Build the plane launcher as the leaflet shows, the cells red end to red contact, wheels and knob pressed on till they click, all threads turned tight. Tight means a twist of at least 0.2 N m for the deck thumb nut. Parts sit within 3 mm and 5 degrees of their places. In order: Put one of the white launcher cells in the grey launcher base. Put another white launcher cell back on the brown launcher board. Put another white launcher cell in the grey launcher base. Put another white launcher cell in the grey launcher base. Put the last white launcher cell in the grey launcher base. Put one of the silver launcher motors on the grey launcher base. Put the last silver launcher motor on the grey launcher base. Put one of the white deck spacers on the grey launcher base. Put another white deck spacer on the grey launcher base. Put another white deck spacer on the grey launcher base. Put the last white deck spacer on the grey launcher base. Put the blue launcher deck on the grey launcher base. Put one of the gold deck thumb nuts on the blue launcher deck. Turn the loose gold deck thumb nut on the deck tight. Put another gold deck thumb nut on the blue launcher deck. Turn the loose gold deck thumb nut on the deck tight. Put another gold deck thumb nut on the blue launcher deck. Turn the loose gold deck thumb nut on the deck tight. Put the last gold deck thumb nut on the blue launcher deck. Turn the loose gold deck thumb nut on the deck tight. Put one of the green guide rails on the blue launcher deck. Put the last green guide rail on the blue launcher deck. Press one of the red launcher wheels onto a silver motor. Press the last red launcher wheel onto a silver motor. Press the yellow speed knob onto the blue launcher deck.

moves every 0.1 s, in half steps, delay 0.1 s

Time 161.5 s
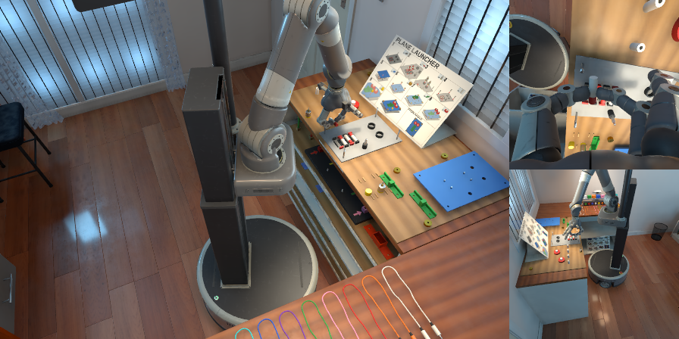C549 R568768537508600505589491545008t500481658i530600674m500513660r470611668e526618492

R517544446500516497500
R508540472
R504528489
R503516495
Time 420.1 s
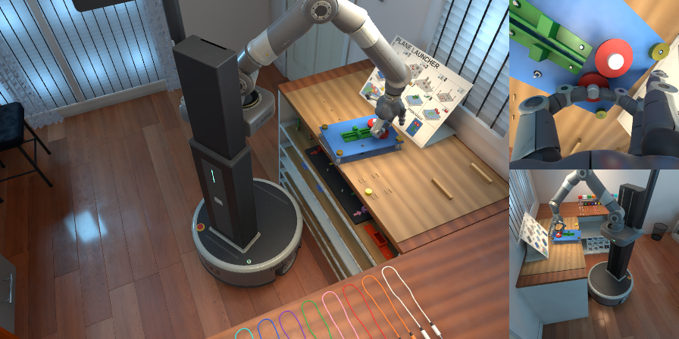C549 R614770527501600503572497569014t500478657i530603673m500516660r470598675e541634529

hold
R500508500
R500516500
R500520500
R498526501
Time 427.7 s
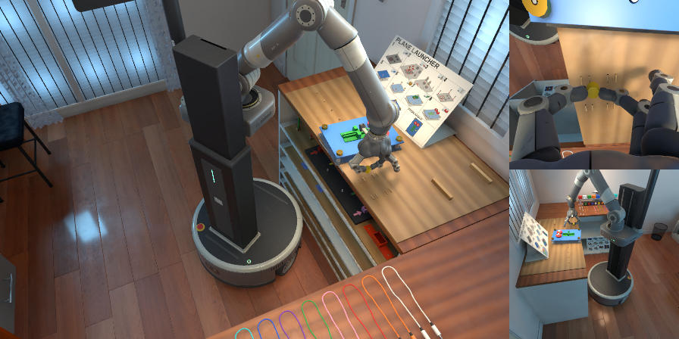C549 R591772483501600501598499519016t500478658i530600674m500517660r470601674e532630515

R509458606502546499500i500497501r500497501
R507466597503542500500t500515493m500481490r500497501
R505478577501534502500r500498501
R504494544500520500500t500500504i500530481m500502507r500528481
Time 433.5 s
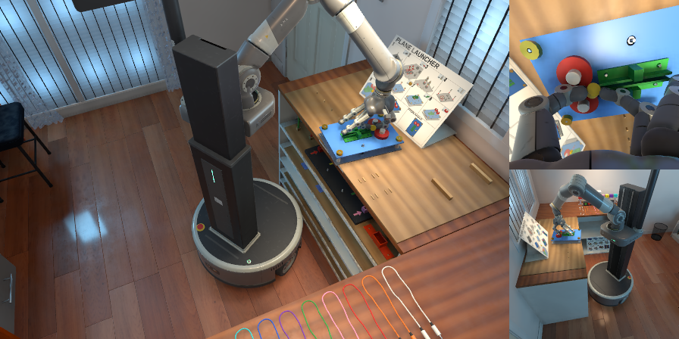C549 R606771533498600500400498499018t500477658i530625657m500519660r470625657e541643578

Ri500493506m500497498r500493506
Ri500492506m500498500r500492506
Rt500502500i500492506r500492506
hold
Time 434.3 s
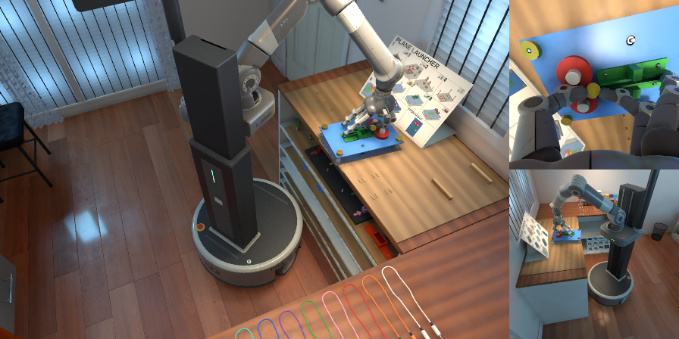C549 R605770533497600500400497499018t500477658i530615665m500518660r470610668e541644578

R498482501i500492505m500496498r500495503
R500480500t500501499i500494503m500498499r500496502
R500482500i500499501r500501499
R501486502i500503498r500503498
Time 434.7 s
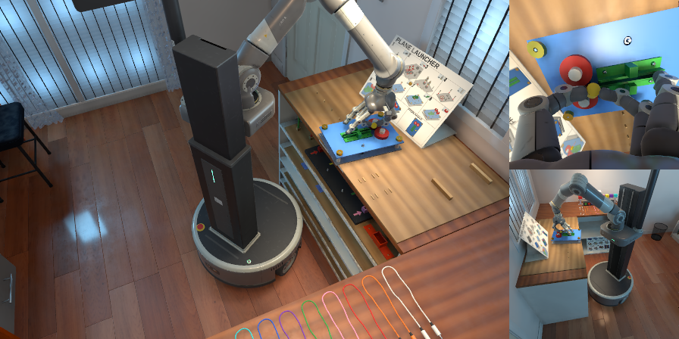C549 R606766533498600499400498499017t500477658i530605671m500518659r470605671e539641578

R500492500i500505497r500505497
R500496500
hold
hold
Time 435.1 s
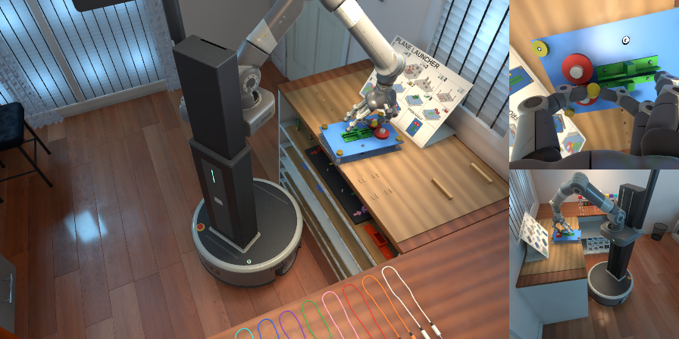C549 R606764533498600499400498499018t500477658i530609669m500518660r470608669e538641578

R483486502492494499500t500502499i500501499m500497499r500502499
R466474503483488499500
R450476509473482497500e436470542
R440488509468478496500t500503499m500496499r500499500e426474552
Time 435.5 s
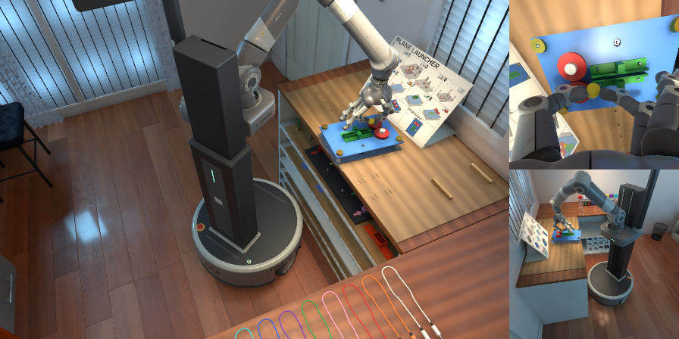C549 R601761533500600491400499493018t500477658i530609668m500518660r470610668e533638582

R435496511465478496500i500498502r500497502e421486565
R435500511465478493500i500495503m500495498r500495503e419500572
R437502509467478492500t500504499i500494504r500493504
R436504508467478492500i500492505m500494497r500492504
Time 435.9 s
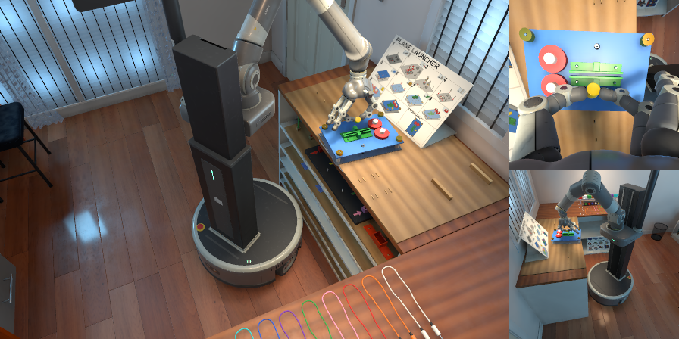C549 R587760535508594467403500476017t500477658i530607670m500518660r470607670e516634594

R433508508465476490500i500492504r500492504
R430514507464476486500t500504498i500492504r500493504
R436522505467478486500r500495503
R456530504478484490500
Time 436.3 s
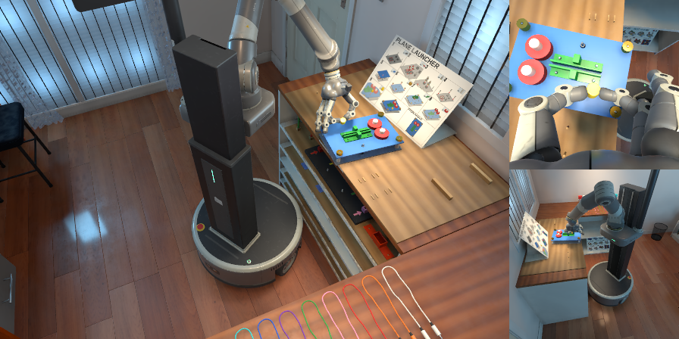C549 R572762536525581447409501458017t500477658i530598675m500517659r470598675e495641612

R476534500488492495500i500497501m500494498r500497501
R492526497
R499514498
R500508500500500500500
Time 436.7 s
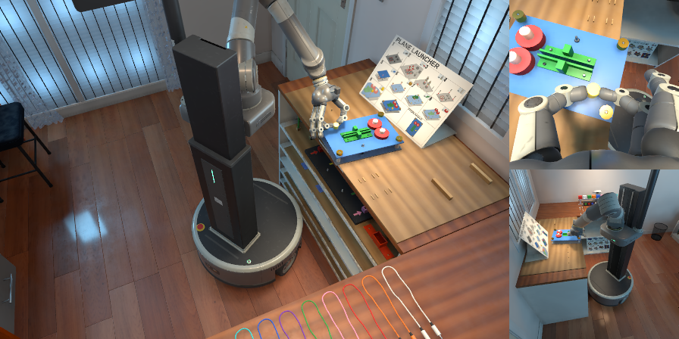C549 R568768535531575442412500453016t500477658i530595676m500517660r470594676e487651621

R502506499
R502504499
hold
R500502500
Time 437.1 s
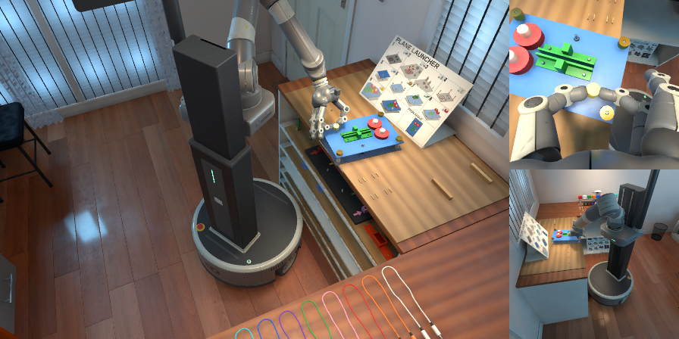C549 R568769535531575442412500453016t500477658i530594676m500517660r470594676e488652622

hold
hold
R500508500
R500514500
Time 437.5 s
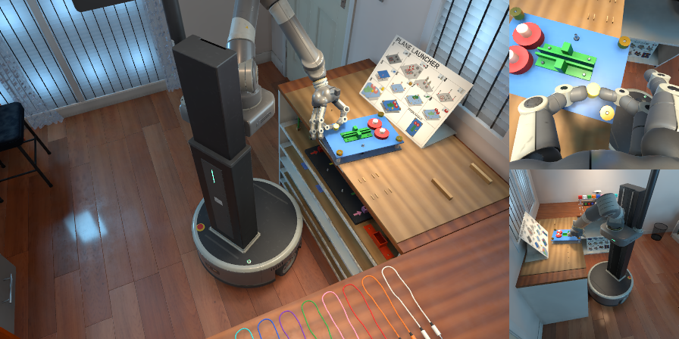C549 R568769535531575442412500453016t500477658i530594676m500517660r470594676e488652622

R500514500
R499510498
hold
Re498502501
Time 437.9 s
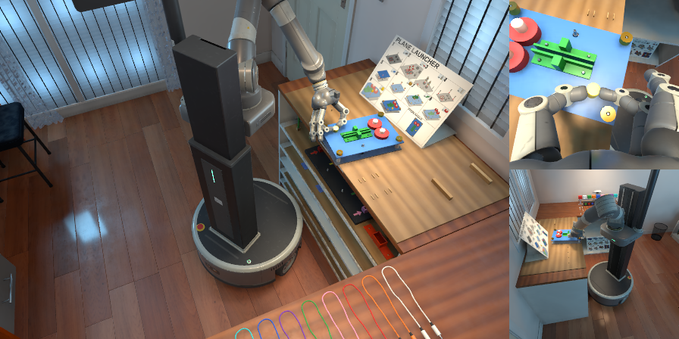C549 R568772535531575442412500453016t500477658i530594676m500517660r470594676e490653622

hold
hold
Rt500503499m500496498
Rt500501500m500498500
Rt500499500m500501500
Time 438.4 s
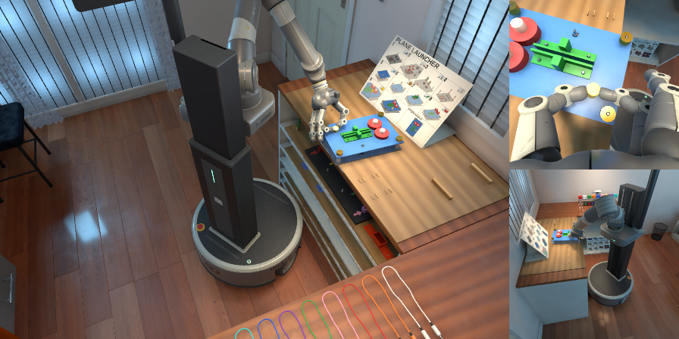C549 R568772535531575442412500453016t500477658i530594676m500517660r470594676e490654622

Rt500498500m500502500
Rt500496499m500503499
Rt500495500m500504500
Rt500491500i500514493m500510500r500514493
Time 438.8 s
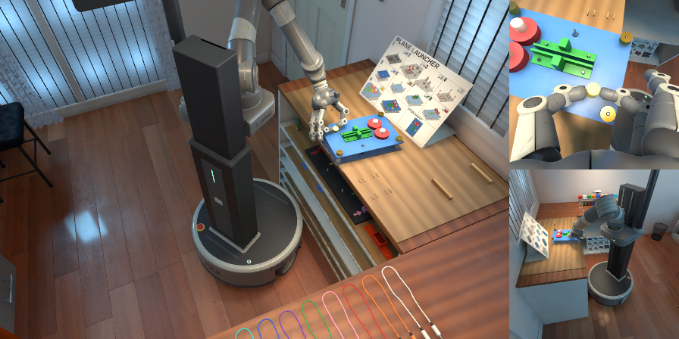C549 R568772535531575442412500453020t500476658i530594676m500519660r470594676e490654622

Rt500494500i500520489r500517491
Rr500517490
Ri500515489r500516489
Ri500512491r500514490
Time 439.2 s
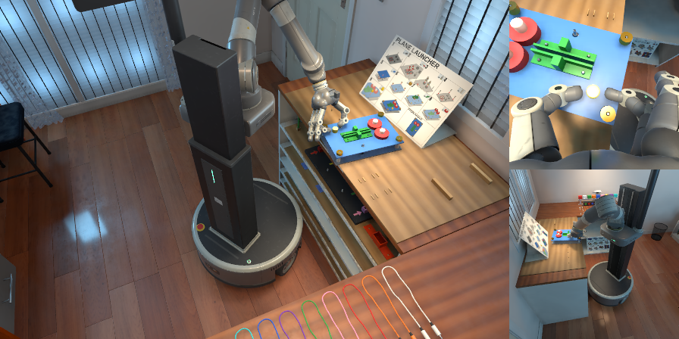C549 R568772535531575442412500453036t500469658i530611667m500528660r470609669e490654622

Ri500510493r500511492
Rr500506495
Ri500503498
Rr500501499
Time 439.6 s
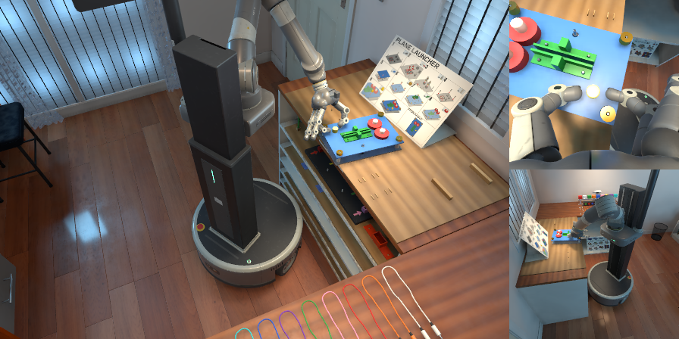C549 R568772535531575442412500453038t500468658i530624658m500529660r470624658e490654622

Rr500503497
hold
R500500500504500502500
R502500499515500508500i500501499e536448456
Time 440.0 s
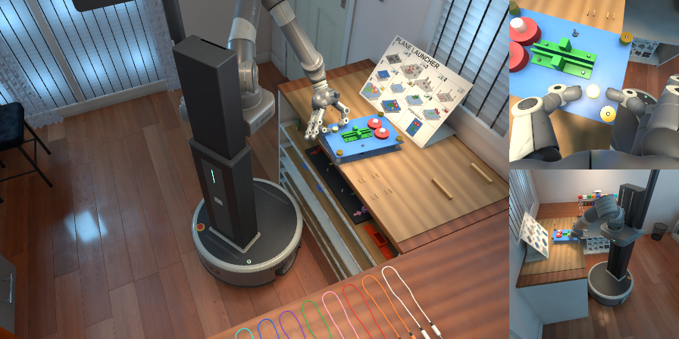C549 R568772535531575442412500453038t500468658i530624658m500529660r470622659e490654622

R503500497527502516500
R502500496535504520500e575402388
R502500496541506520500e573412377
R502500496544506520500i500502498e569430378
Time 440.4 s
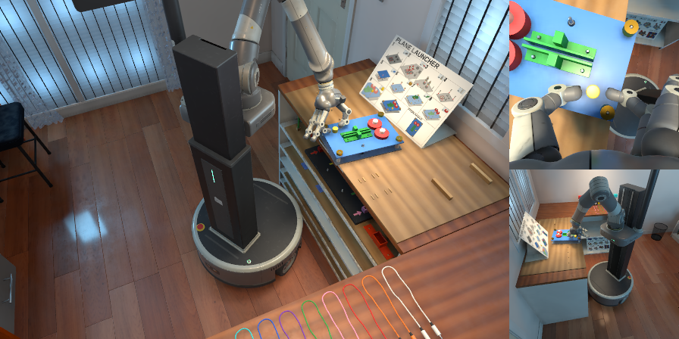C549 R568773535520589459411500455038t500468658i530623658m500529660r470622659e502638606

R503500495544504520500e562452391
R503502497540504519500
R503502500538504517500
R500502500529502512500
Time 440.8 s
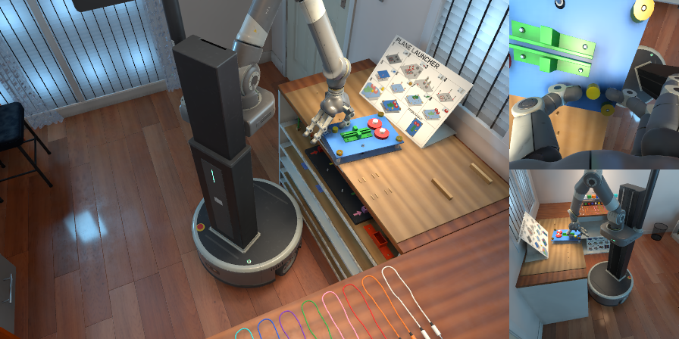C549 R568773535505599489409500459038t500468658i530623659m500529660r470622659e516627583

R499504498516502507500
R498504501508500503500
hold
R500502500
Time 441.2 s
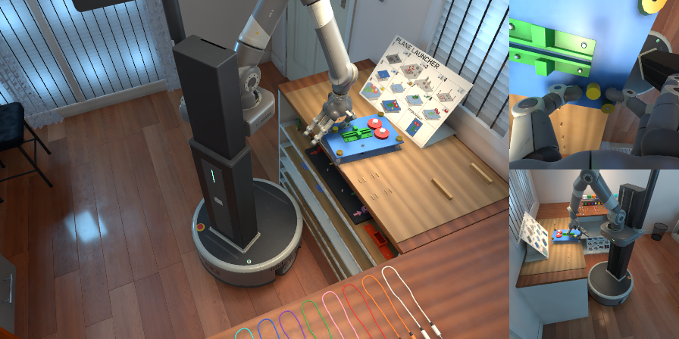C549 R568774535500600500409500459038t500468658i530623659m500529660r470622659e522626573

hold
Rt500501500i500502498m500499500r500502498
Rt500505500m500495500
hold
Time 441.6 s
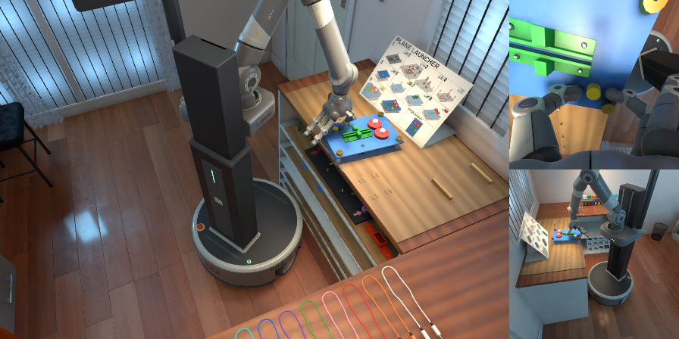C549 R568774536500600500409500459037t500468658i530622659m500529660r470622659e522626573

Rt500505500m500495500
Rm500495500
Rt500503500m500495500
Rt500503500m500495500
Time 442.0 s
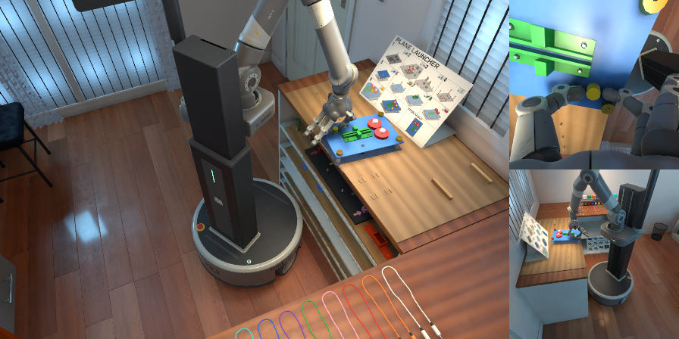C549 R568774535500600500409500459026t500473658i530622660m500523660r470621660e522626573

Rt500503500m500495500
Rt500504500m500495500
Rt500501499m500497499
Rt500504497i500499500m500492496r500500499
R500500500t500507495i500496504m500487492r500496503
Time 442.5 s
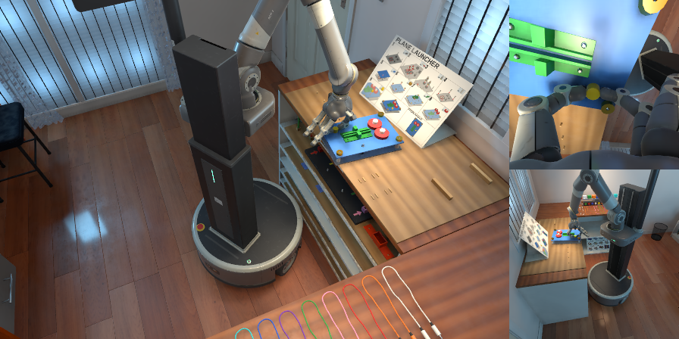C549 R568774535500600500409500459020t500476659i530622660m500519661r470621660e522626573

Rt500508495i500493506m500486492r500493506
Rt500510496i500493505m500485493r500494505
Ri500493505r500495503
R502486499i500493505r500496503
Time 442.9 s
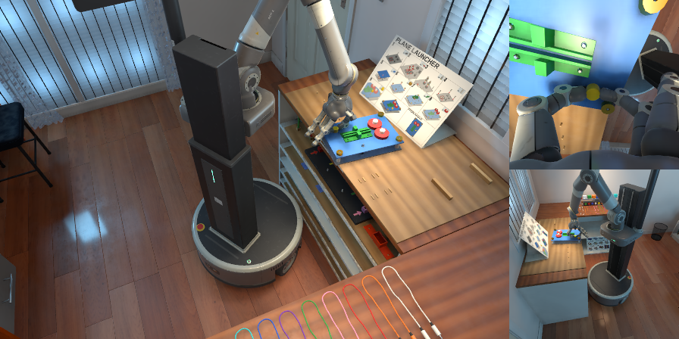C549 R568774535500600500409500459017t500477657i530615665m500517659r470614666e522626573

R503464497i500493505r500497502
R517448483500502500500
R538440462i500497502m500485492
R561452440500502503500i500501499r500499500
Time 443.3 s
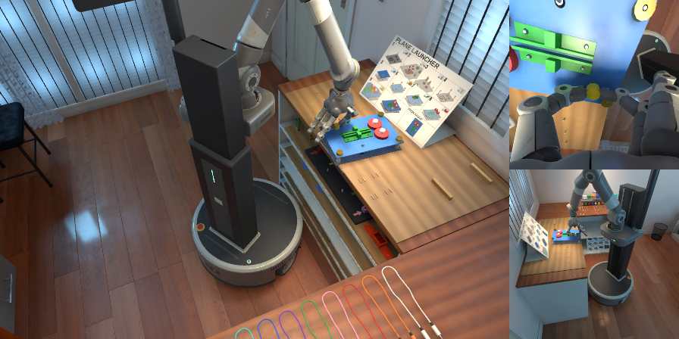C549 R569767534501600500408501460017t500477657i530607671m500518660r470608670e518623573

R575472425498504504500
R578490425498504504500i500501499r500497502
R570500435i500497502r500495503
R552508450500502500500
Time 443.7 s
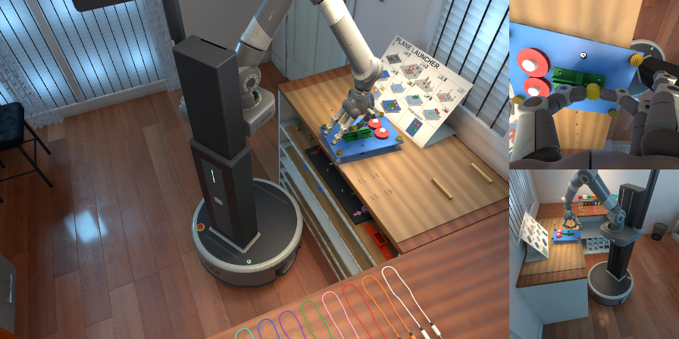C549 R585760519498600500408498462017t500477657i530607670m500518660r470607671e528628569

R531516471i500496502r500498501
R514516488499502498500i500499500r500498501
R503512500
R500508503i500497501r500498501
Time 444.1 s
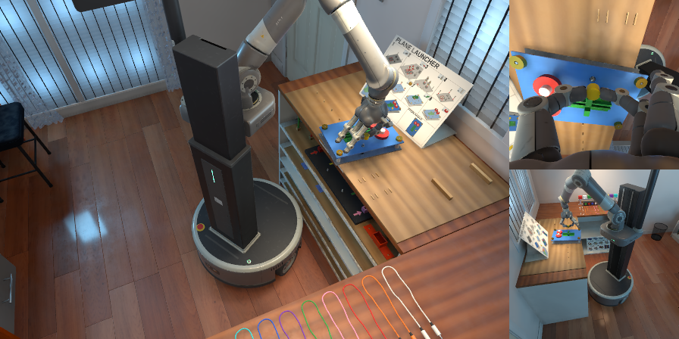C549 R593763512497600500407497463017t500477657i530603673m500518660r470603673e537634566

R497506503i500495502
R497506503
Ri500495502r500498501
R500502503t500508496i500495502
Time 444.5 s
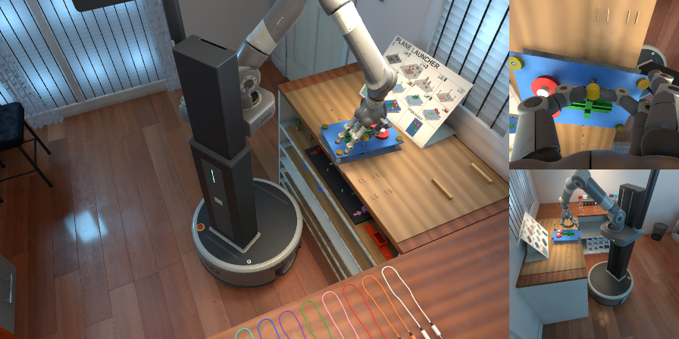C549 R592764512498600499407497463017t500477657i530599674m500518660r470601674e538635567

R500502503
R498502501
hold
hold
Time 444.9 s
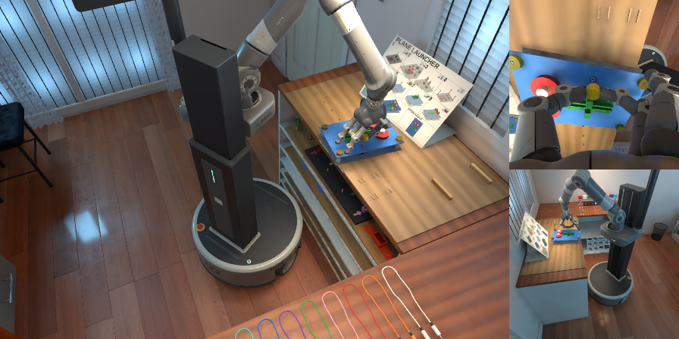C549 R592765513498600499407498463017t500477657i530595676m500518660r470600675e538635567

Ri500502499r500503498
Ri500510495r500509495
hold
Ri500510495r500509494
Ri500509494r500509494
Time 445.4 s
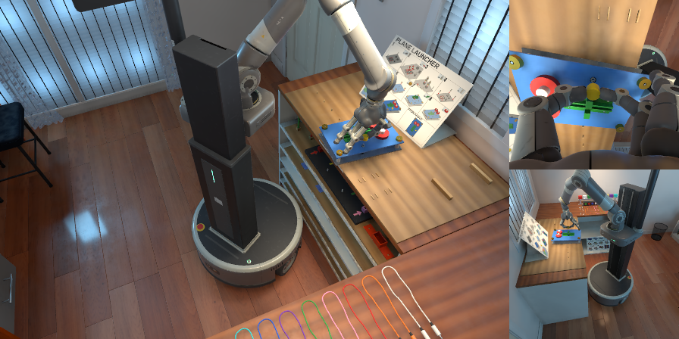C549 R592765513498600499407498463017t500477657i530603672m500518660r470607670e538635567

Ri500509494r500509494
Ri500509494r500509494
Ri500509494
Ri500508494r500503497
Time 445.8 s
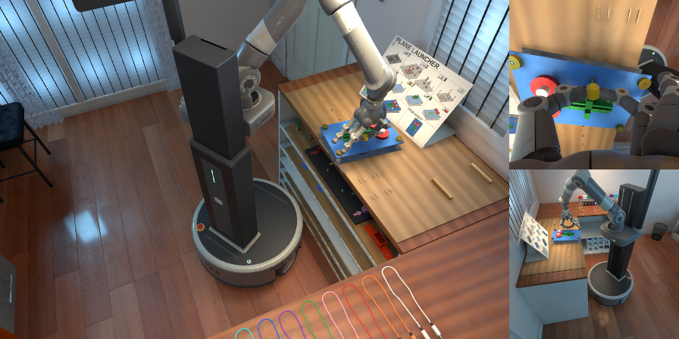C549 R592765513498600499407498463017t500477657i530613666m500518660r470617663e538635567

hold
hold
R500516497501500504500
R502530496502500509500
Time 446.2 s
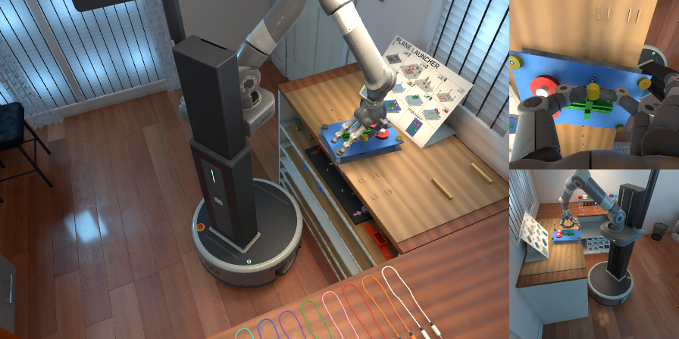C549 R592765513497600499407497463017t500477657i530619661m500518660r470619661e538635567

R500532497
R500528500
R497520500
R500512500
